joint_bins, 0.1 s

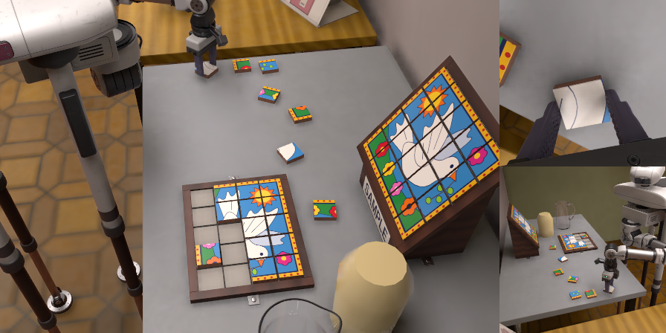R joints -96 94 82 138 81 93 18, 528 144 22, 0 0 -100, -87 -49 0, 50. Torso joints 618. Base. Camera 89 -1083 960, 29 62 -73, 90 -43 -1

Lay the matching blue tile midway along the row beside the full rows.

130 130 124 128 124 129 127 107 128 128 128 128
